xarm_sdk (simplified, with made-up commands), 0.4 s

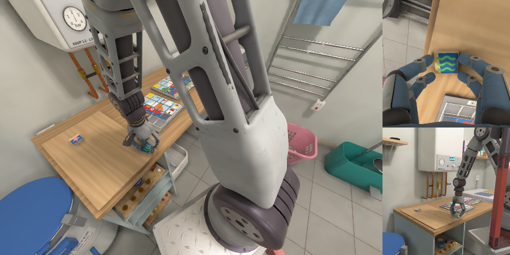R 684 128 838, 0 -1 -100, 74 68 0, 42, tips 18 -29 146, 18 29 147, -18 29 147, -18 -29 146. Base. Camera 291 148 1345, 56 -35 -75, -53 -85 0
arm.set_servo_cartesian([684.1, 128.0, 838.4, -179.9, 0.3, 132.5])
arm.set_gripper_position(284)
arm.move_thumb(18.3, -29.1, 146.4)
arm.move_index(18.4, 29.0, 146.5)
arm.move_middle(-18.4, 28.9, 146.5)
arm.move_ring(-18.4, -28.7, 146.2)
base.move(0.0, 0.0, 0.0)

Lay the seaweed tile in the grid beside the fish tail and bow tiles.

arm.set_servo_cartesian([684.1, 128.0, 831.4, -179.9, 0.3, 132.5])
arm.set_gripper_position(199)
arm.move_thumb(18.3, -22.0, 144.9)
arm.move_index(18.4, 18.3, 144.1)
arm.move_middle(-18.4, 19.2, 144.1)
arm.move_ring(-18.4, -19.4, 144.7)
base.move(0.2, -0.1, 0.0)
